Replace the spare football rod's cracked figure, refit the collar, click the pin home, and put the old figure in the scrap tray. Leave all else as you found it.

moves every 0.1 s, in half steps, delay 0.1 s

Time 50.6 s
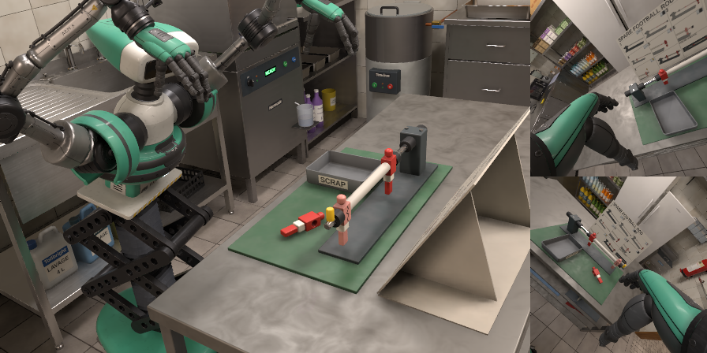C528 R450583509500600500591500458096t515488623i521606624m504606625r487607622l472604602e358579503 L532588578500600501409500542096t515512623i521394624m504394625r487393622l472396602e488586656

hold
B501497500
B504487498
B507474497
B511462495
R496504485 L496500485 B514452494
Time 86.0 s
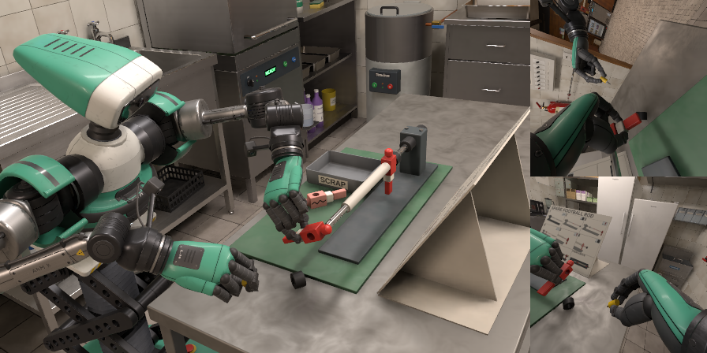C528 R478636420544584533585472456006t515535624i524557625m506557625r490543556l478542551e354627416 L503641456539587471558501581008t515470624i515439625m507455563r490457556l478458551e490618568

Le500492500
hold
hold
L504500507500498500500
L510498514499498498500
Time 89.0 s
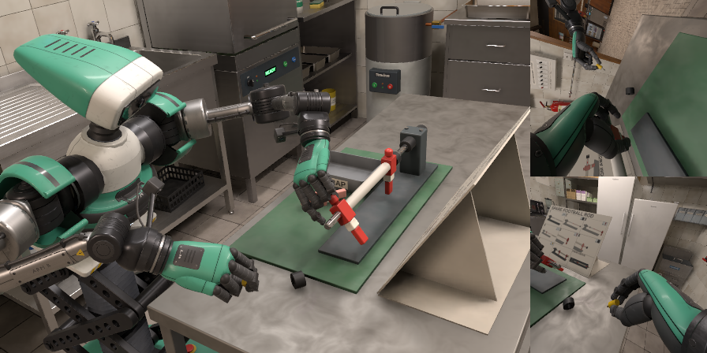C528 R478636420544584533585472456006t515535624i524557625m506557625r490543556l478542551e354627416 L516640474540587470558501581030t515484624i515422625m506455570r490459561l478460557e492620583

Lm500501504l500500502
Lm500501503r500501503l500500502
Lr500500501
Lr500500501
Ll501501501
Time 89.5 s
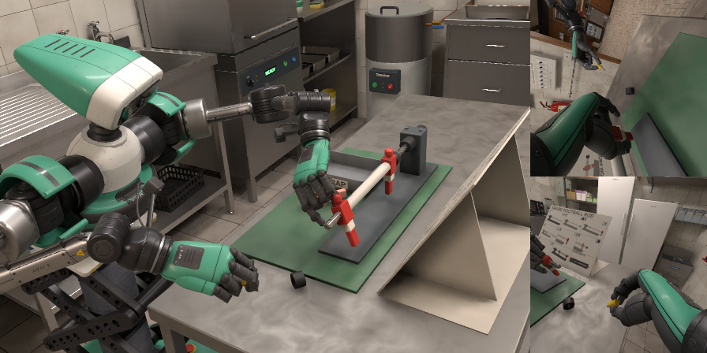C528 R478636420544584533585472456006t515535624i524557625m506557625r490543556l478542551e354627416 L516640474540587470558501581030t515485624i515422626m506456574r490460566l478461559e492620583

hold
hold
L481462512500498500500
L462428520501494502500
L456432505499482504500
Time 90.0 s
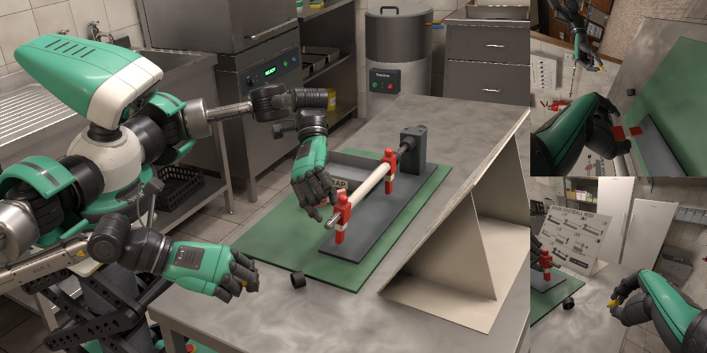C528 R478636420544584533585472456006t515535624i524557625m506557625r490543556l478542551e354627416 L513633476541587471557501582030t515485624i515422626m506456574r490460566l479461560e492618585

L462468480500472508500
L474496462501464510500e493466471
L483508457502462512500
L485514457501462510500
L485518457501464510500
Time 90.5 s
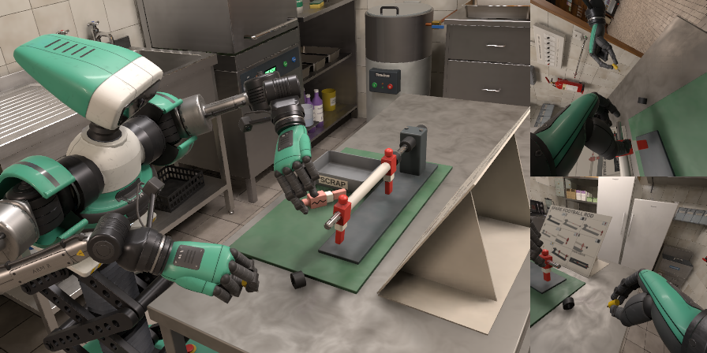C528 R478636420544584533585472456006t515535624i524557625m506557625r490543556l478542551e354627416 L506632467539591486527503596030t515485624i515422626m506456574r490460566l479461560e490610579

L485520457501464510500
L485524457501462510500
L485528457501462510500
L483530457501462510500e483488446
L485534457501462510500e480488443
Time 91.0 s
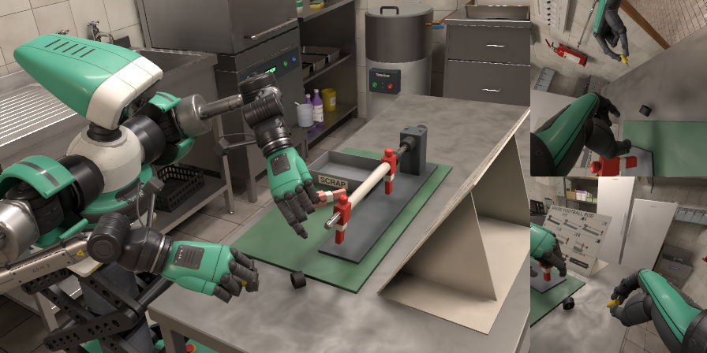C528 R478636420544584533585472456006t515535624i524557625m506557625r490543556l478542551e354627416 L502639457533595500493502600030t515485624i515422626m506456574r490460566l479461560e487607566

L485534457501464510500e478492444
L485538459503464510500
L486534460502466508500
L490524474499476504500
hold
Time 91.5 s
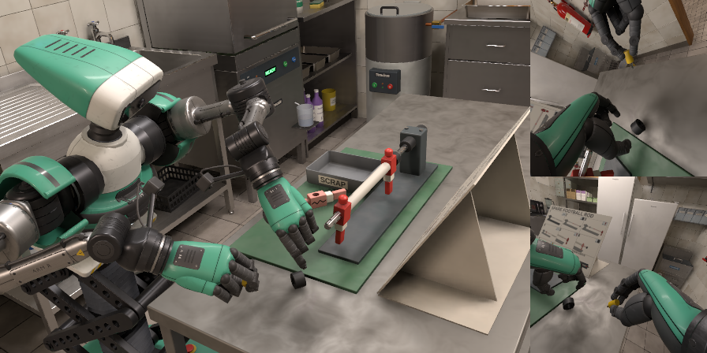C528 R478636420544583533585472456006t515535624i524557625m506557625r490543556l478542551e354627416 L498647448525596509468499595030t515485624i515422626m506456574r490460566l479461560e481607552

hold
Rt501513496i499494498 L501498502500502500500
hold
hold
L499518503500502500500t500497500i500503500
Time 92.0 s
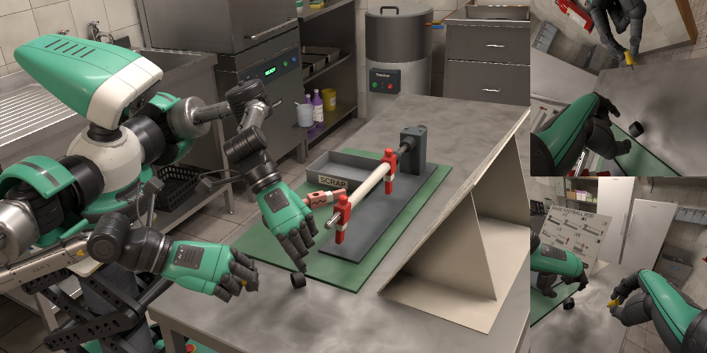C528 R478636420544583533585472456006t516535624i524557625m506557625r490543556l478542551e354627416 L498647448525596509468500595030t515485624i515422626m506456574r490460566l479461560e481607552

L499536504l500500499
L501548504500502500500t501492499i501508499m500500498r500500498l500499498
L500546500t500496500i500504500m500500501r500500499l500499500
L500536500t500497500i500505500m500500501r500500501l500500501
L498526501t499498500i499504500r500500501
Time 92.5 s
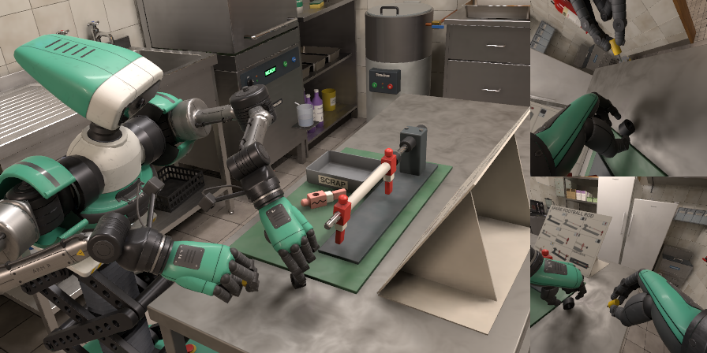C528 R478636420544584533585472456006t516535624i524557625m506557625r490543556l478542551e354627416 L498658449525596509469500595020t515478624i515429625m506457574r490460566l478461560e483612553

L501512502t500497500i500505500
L500504500t500497500i500505500
L500500500t500497500i500505500e498494501
Lt500497500i500505500
Lt500497500i500501500
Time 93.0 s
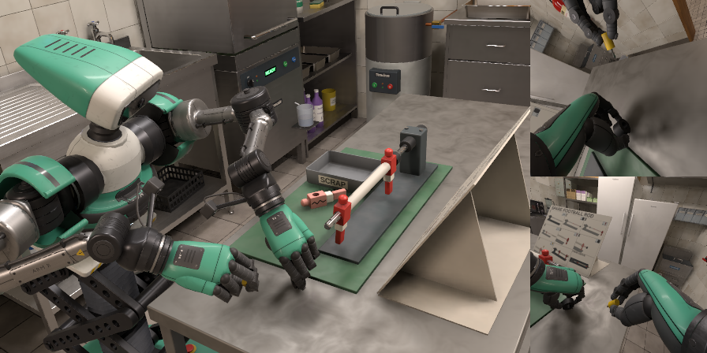C528 R478635420544583533585472456006t516535624i524557625m506557625r490543556l478542551e354627416 L498659449525596508469500595014t515475624i515435626m506456574r490460566l478461560e483612553

L499496503i500504499l501500499
L501480502t500493498i501509497m500500498r500500498l501500498
L500462500t501488497i502513496m500500497r500500497l501500497
L500450500m500500497r500500497
L498452501t501487497i502512497m500500497r500500497l501500497
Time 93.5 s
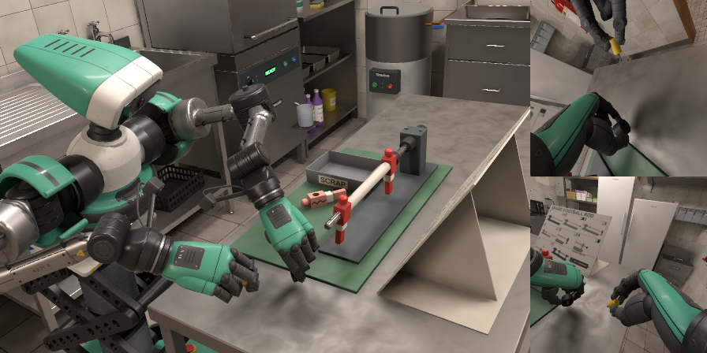C528 R478636420544583533585472456006t516535624i524557625m506557625r490543556l478542551e354627416 L498652449525596508469500595013t515474624i515437625m506456571r490460563l479461557e482610553

L498470501m500500497r500500497
Lm500500497r500500497l500500498
L498498501m500500497r500500497l500500498
hold
Lm500500497r500499497l500499498
